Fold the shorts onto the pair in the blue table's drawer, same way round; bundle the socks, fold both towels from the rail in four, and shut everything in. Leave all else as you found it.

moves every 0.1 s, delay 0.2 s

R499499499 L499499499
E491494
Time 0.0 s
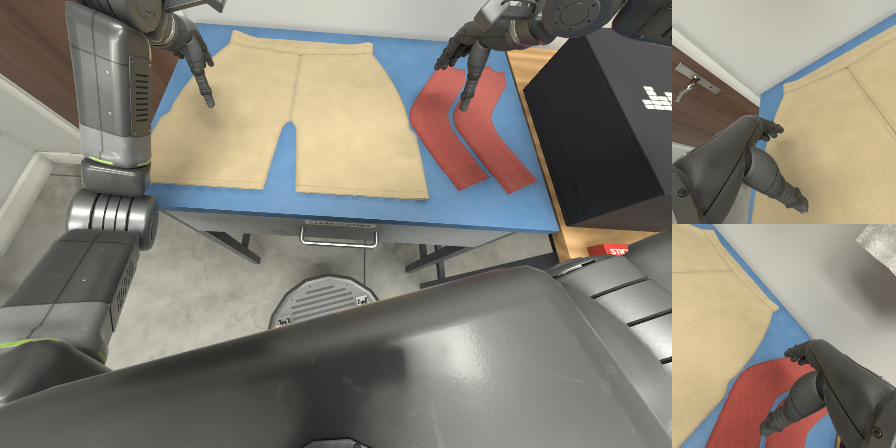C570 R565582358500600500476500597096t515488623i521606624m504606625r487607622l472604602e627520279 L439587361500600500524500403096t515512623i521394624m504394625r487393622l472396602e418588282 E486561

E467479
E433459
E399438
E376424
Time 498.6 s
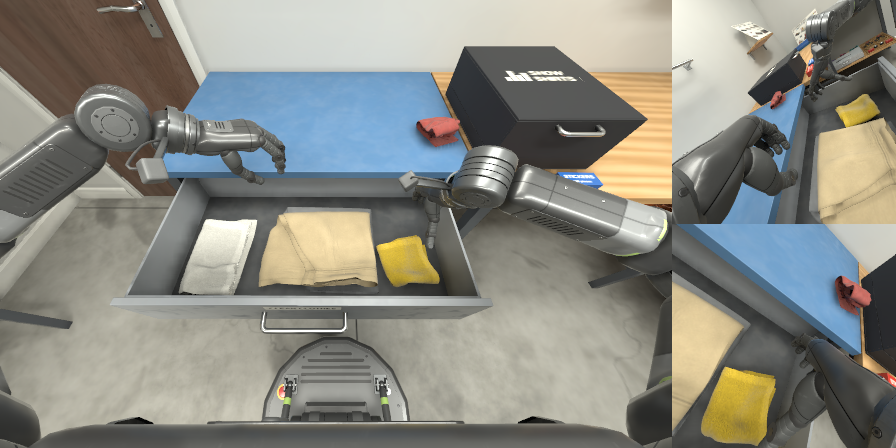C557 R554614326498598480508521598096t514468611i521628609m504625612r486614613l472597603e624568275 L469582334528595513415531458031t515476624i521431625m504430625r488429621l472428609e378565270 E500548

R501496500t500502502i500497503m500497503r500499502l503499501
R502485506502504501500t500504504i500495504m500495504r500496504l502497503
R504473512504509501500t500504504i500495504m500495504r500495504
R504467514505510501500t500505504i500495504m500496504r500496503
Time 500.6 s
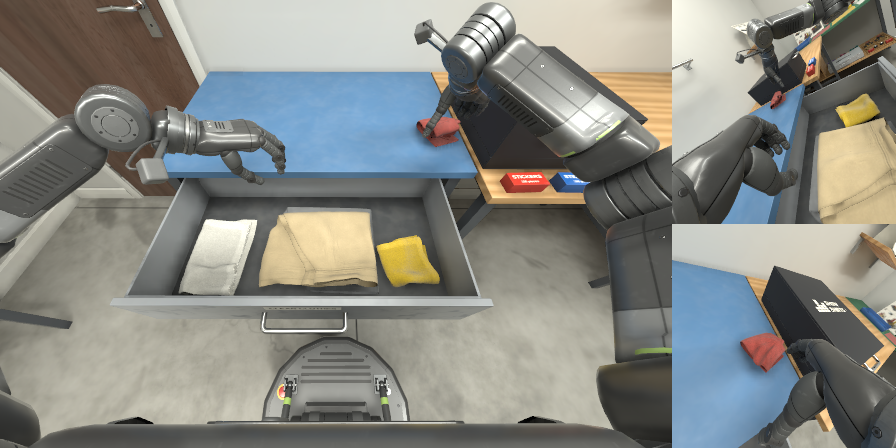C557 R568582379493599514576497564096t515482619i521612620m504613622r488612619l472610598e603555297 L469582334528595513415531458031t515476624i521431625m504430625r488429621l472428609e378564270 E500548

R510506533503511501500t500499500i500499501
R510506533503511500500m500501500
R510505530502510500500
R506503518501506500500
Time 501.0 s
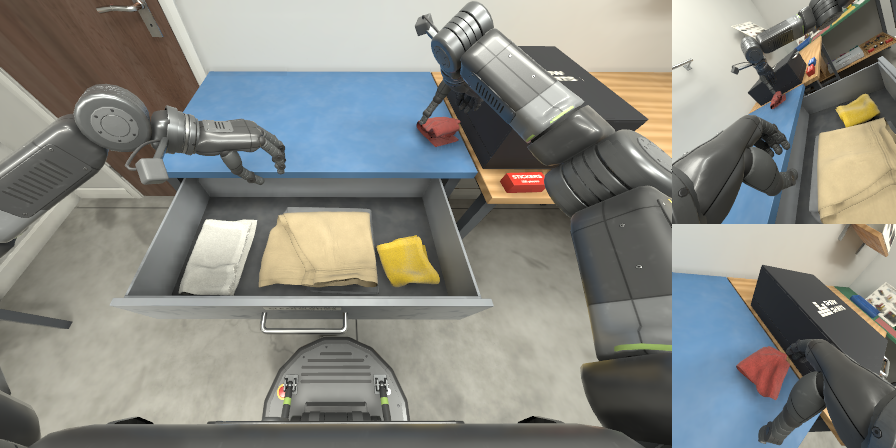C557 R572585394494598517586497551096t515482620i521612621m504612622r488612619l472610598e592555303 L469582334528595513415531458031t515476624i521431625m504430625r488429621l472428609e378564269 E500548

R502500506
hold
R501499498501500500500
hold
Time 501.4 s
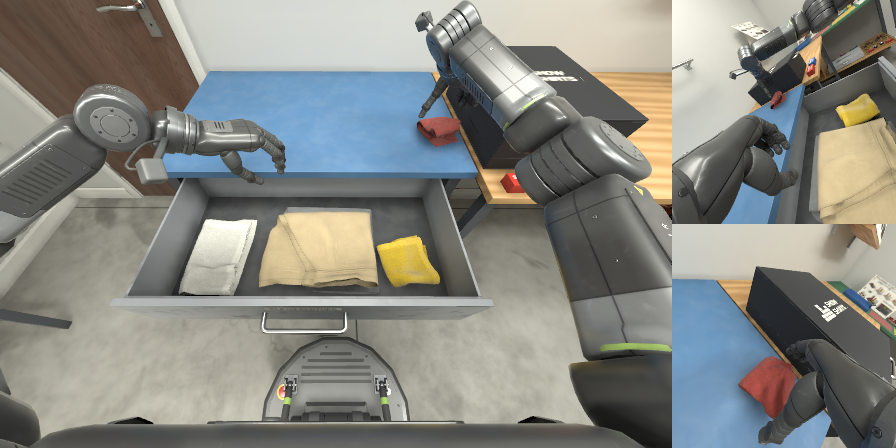C557 R574586401495598518590496544096t515482620i521611621m504612622r488612619l472610598e582553306 L469582334528595513415531458031t515476624i521431625m504430625r488429621l472428609e378564269 E500548

hold
R506511506500508500500
R512523512500514500500
R509527509500511500500
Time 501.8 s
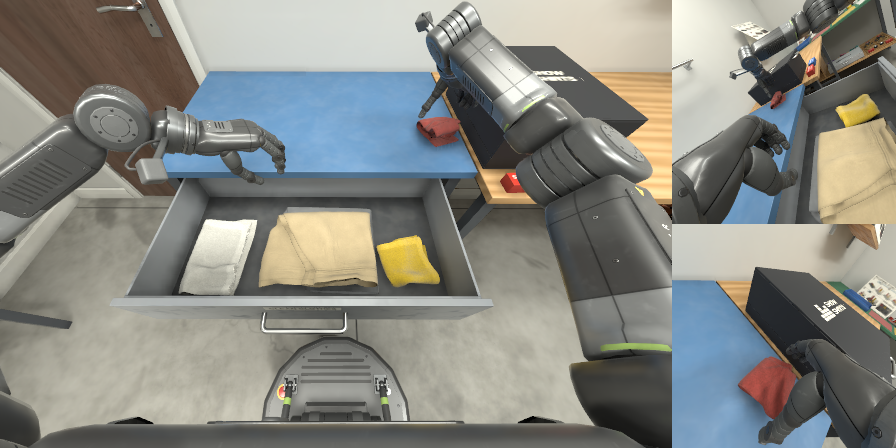C557 R575586401495598519590496543096t515482620i521611621m504612622r488612619l472610598e582553306 L469582334528595513415531458031t515476624i521431625m504430625r488429621l472428609e378564269 E500548

R505523503
R503521500
R502520500
R502520500
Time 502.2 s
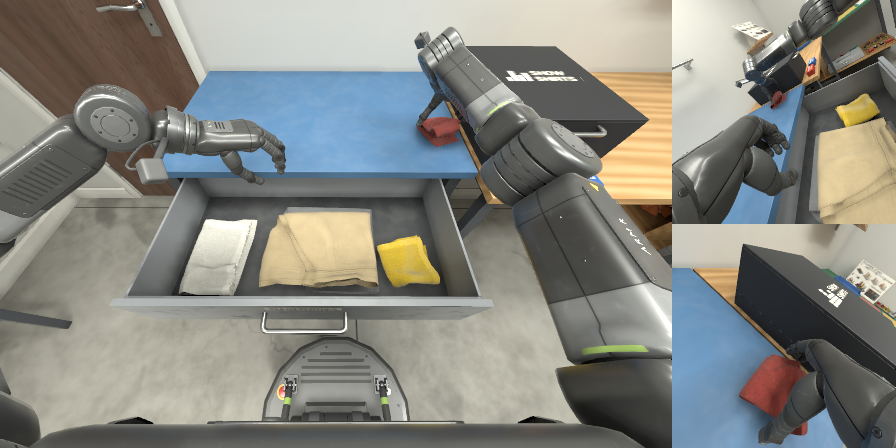C557 R578596404498598519595496531096t515482620i521611621m504612622r488612619l472610598e571555309 L469582334528595513415531458031t515476624i521431625m504430625r488429621l472428609e378564269 E500548

R501519500
R501512499
hold
R501499498
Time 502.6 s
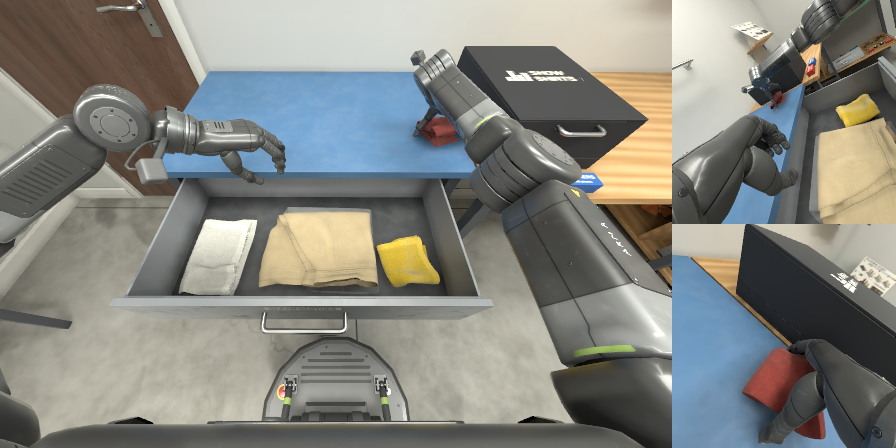C557 R578606405498598519595496531096t515482620i521611621m504612622r488612619l472610598e568558309 L469582334528595513415531458031t515476624i521431625m504430625r488429621l472428609e378564269 E500548

hold
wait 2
Rt500502501i500497501m500499501r500498501l500498502
Rt500503501i500498501m500499500r500494503l500494504
R501498498t500508502i500496501m500498500
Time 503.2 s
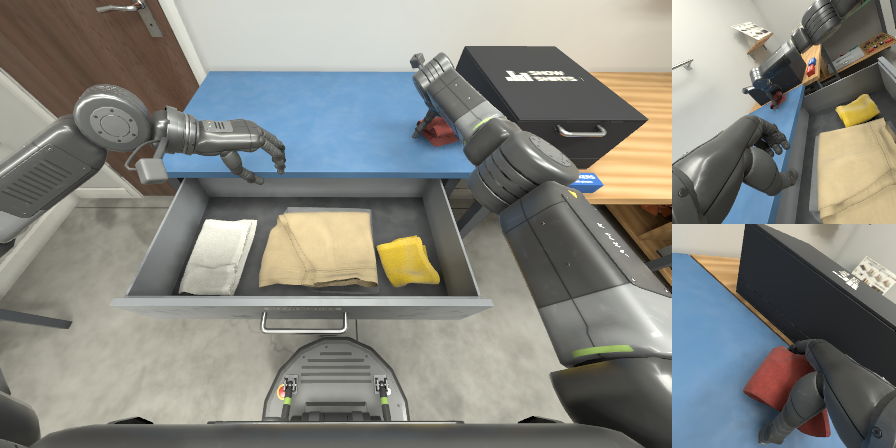C557 R579607405498598519595496531096t515482620i521611621m504612622r488612619l472610598e568559309 L469582334528595513415531458031t515476624i521431625m504430625r488429621l472428609e378564269 E500548

Rt500502501i501500500m500499500r500499501l500499501
Rt500503501i500499500r500498501l500499501
Rt500507502i500497501m500498501
Rt500512503i500494502m500496501
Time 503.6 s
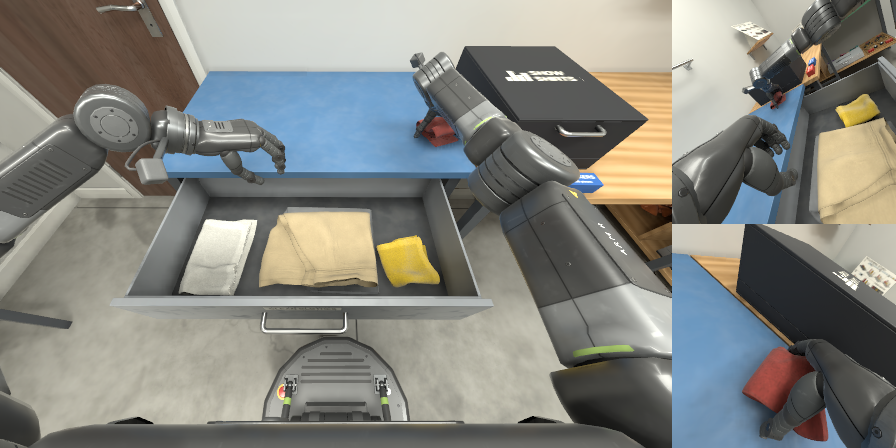C557 R579607405498598519595496531096t515486622i521608622m504611622r488608621l472606601e568559309 L469582334528595513415531458031t515476624i521431625m504430625r488429621l472428609e378564269 E500548

hold
Rm500498501r500499500
Rt500512503i500492503m500491502r500494500l500496502
R501500498t500509502r500493500l500494503
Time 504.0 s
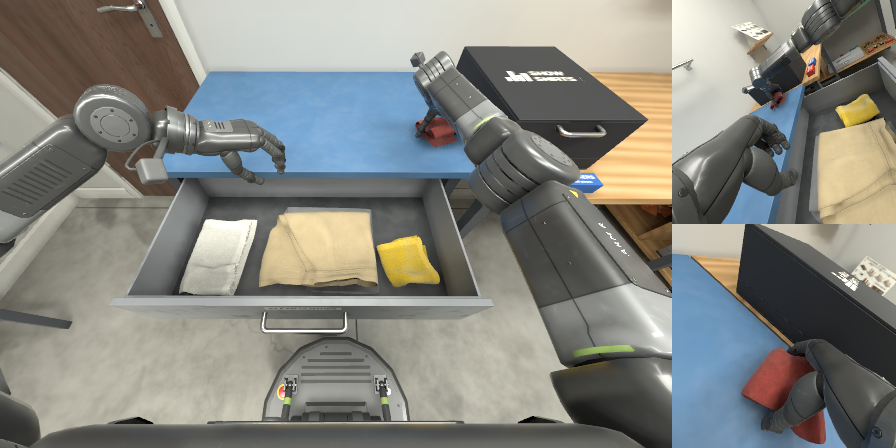C557 R579606405497598519595496531096t515494624i521603624m504607623r488606622l472604603e568559309 L469582334528595513415531458031t515476624i521431625m504430625r488429621l472428609e378564270 E500548

R501500498t500506502i500495502m500494502r500494500
R501500498t500497500i500502500m500501501r499500500l501499501
Rt500495499i500503499m500501500r500501500l500501500
Rt499494498i500504499m500501499l500506497
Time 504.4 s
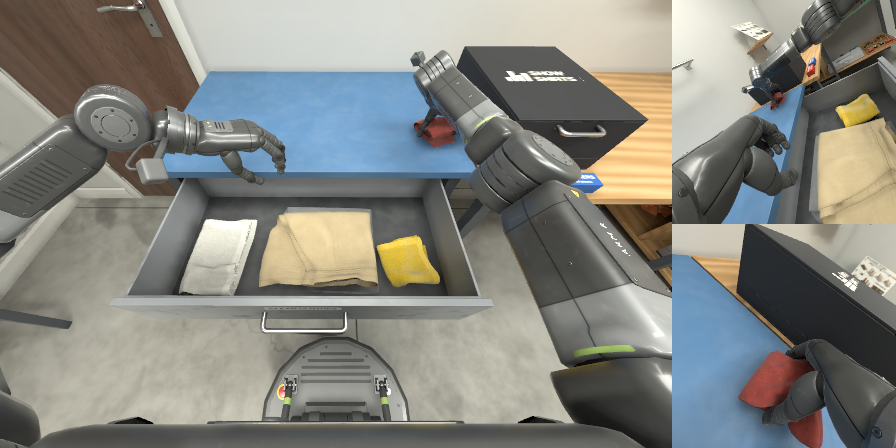C557 R578606405497598519595497531084t516499626i521597627m504599626r488599622l472598605e568559309 L469582334528595513415531458031t515476624i521431625m504430625r488429621l472428609e378564270 E500548

Rt500501500i499500500m500499500r500496500l500502499
R500499498t500508501i500496501m500497500r500495500l500496502
Rt500506501i500496500m500498500l500494503
Rt500510502i500495501m500497500
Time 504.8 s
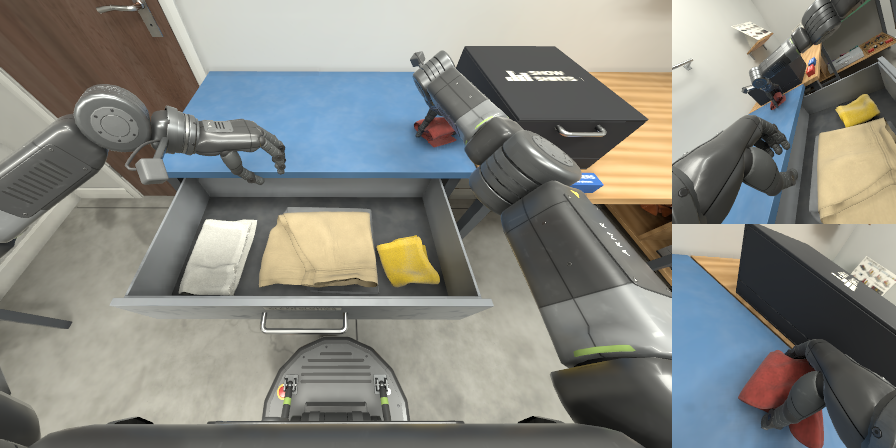C557 R578606405498598519595496531090t516495625i521600626m504600625r488598622l472602604e569559309 L469582334528595513415531458031t515476624i521431625m504430625r488429621l472428609e378564269 E500548

R501499498t500512501i500495500m500497500r500498500l501497501
Rm500497500
R501499498i500497500
Rt499506500i500498500m500497500r500498500l500499501
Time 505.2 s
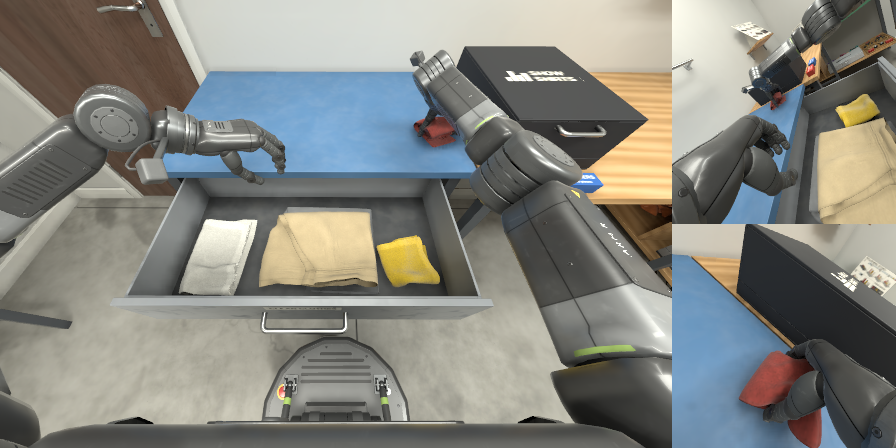C557 R578606405497598519595496531074t516505626i521593627m504596625r488595622l472595607e569559309 L469582334528595513415531458031t515476624i521431625m504430625r488429621l472428609e378564270 E500548

Rt499506499i500497500r500498500l500498501
Rm500497500r500498500
Rt500505499i500497500m500497500r500497500l500498501
R500498499t500506499i500495499m500495500r500495500l500496501
R500498498t500507499i500494499m500494500r500494500l500495501
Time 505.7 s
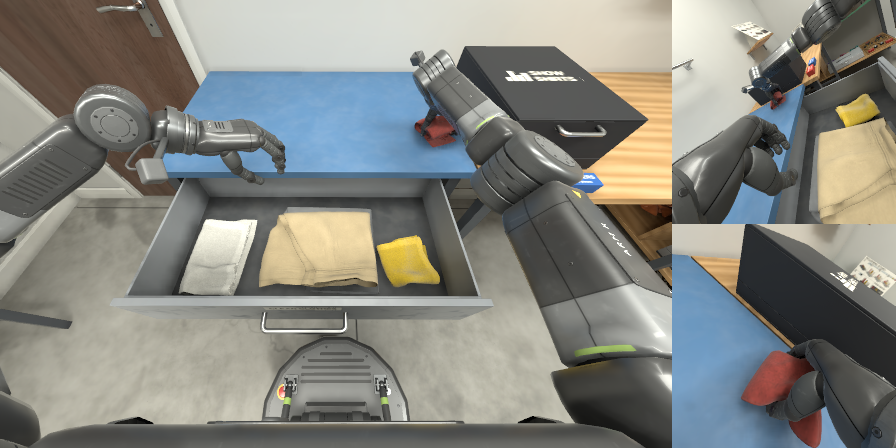C557 R578605405498598519595496531064t516512626i521589627m504593625r488592622l473593608e569559309 L469582334528595513415531458031t515476624i521431625m504430625r488429621l472428609e378564269 E500548

Rt500508499i500493499m500493500r500493500l500493501
Rt500507498i500493499m500492499r500491500l500492500
Rt500503499i500494499m500493499r500491500l500491500
Rm500495500r500493500
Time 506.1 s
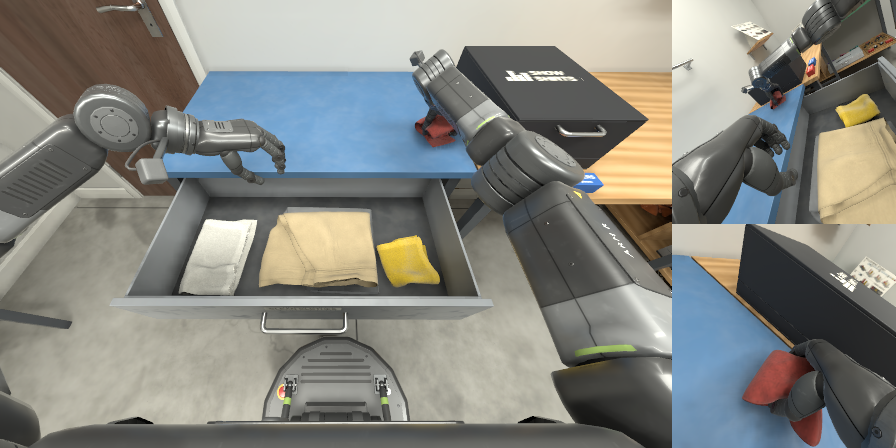C557 R578605405498598519595496531049t516519624i520582626m504585625r488584622l473586609e569559309 L469582334528595513415531458031t515476624i521431625m504430625r488429621l472428609e378564269 E500548

Rt500497500i500499500m500499500r500498500l500499500
R500499498t499493501i501503501m500501501r500503500l500504500
Rt499492501i501504501m500502501r500505500l500505500
Rt499493500m500502500l500504500
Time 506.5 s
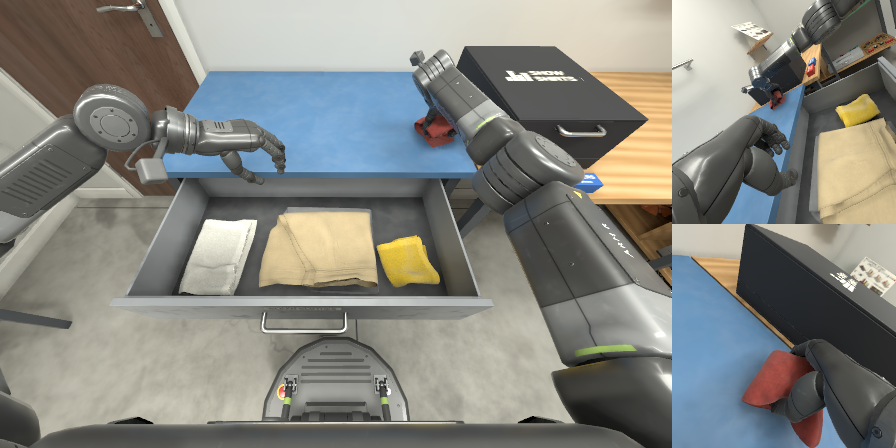C557 R578605405498598519595496531044t516519624i520578625m504579625r488577622l473579609e569559309 L469582334528595513415531458031t515476624i521431625m504430625r488429621l472428609e378564269 E500548

Rt500496500i500501500
Rt500499500
hold
Rt500501500r500497500l500497500
Rt501506500i500497500m500499500r500495500l500494500
Rt501512499i500494499m500497500r500495500l500495500
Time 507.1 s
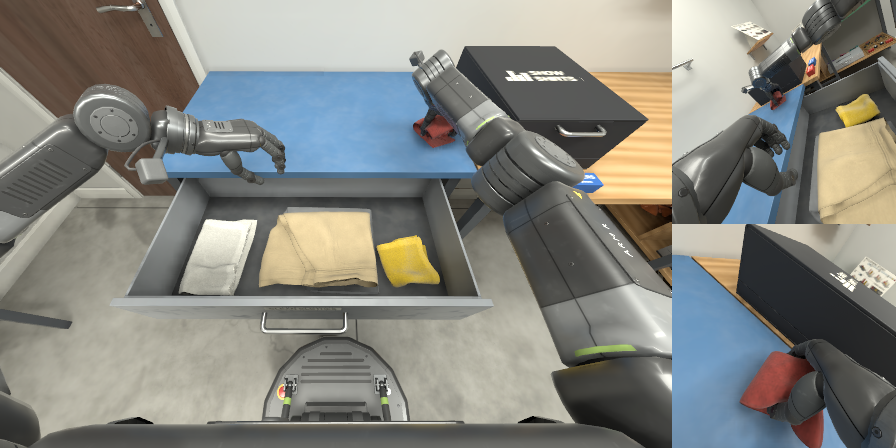C557 R578605405498598519595496531055t515512624i521582626m504582625r488582622l472584609e570559309 L469582334528595513415531458031t515476624i521431625m504430625r488429621l472428609e378564269 E500548

Rt501515498i500492499m500496500
Rt501514498i500492499m500495499r500496500l500497500
R500499498t500510498i500493499m500494499r500495500l500495500
Rt500504500m500495500r500494500l500495500
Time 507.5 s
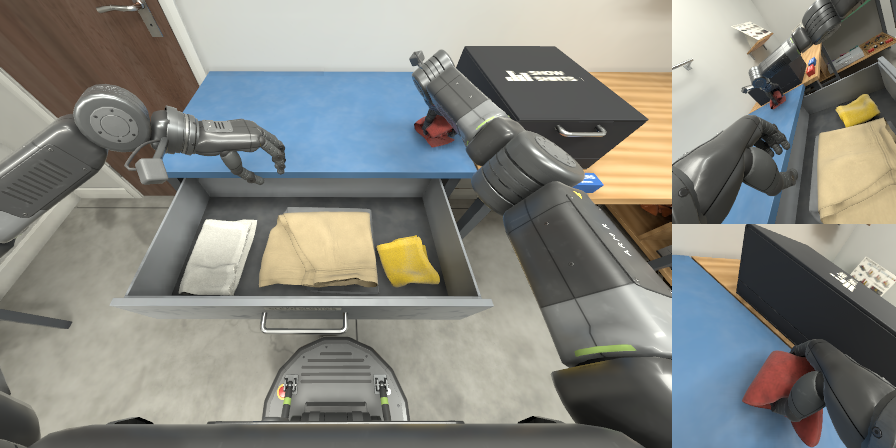C557 R578605405498598519595496531038t516524623i521575625m504579625r488577622l472578609e570559309 L469582334528595513415531458031t515476624i521431625m504430625r488429621l472428609e378564269 E500548

Rt499500500i500498500r500494500l500495500
Rt500498501l500496500
Rt500498501m500498500r500497500l500497500
Rt500498501i500500501r500498500
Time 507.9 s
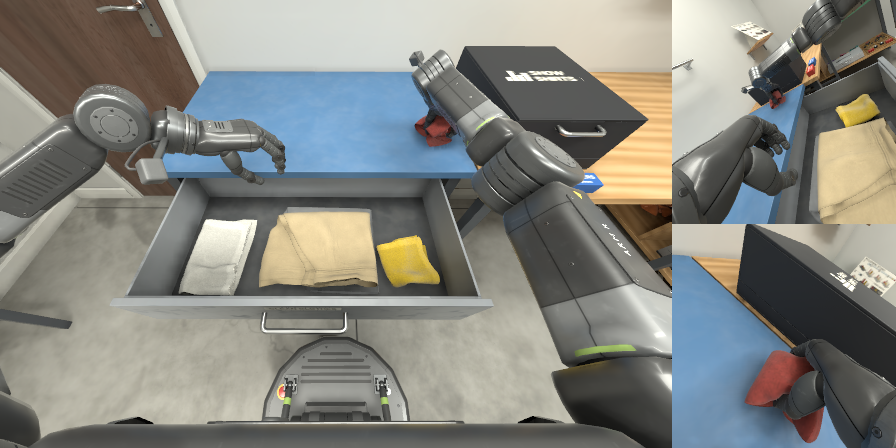C557 R578605405498598519595496531029t516528623i521571624m504573625r488570622l472572609e570559309 L469582334528595513415531458031t515476624i521431625m504430625r488429621l472428609e378564269 E500548

Rt500498500r500498500l500498500
Rr500498500
Rt500499500i500499500
Rr500498499
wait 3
R500500498
R500501499i500498500m500498501r500504500l500503500
R501501499t500503500m500500501r500500501l501500500
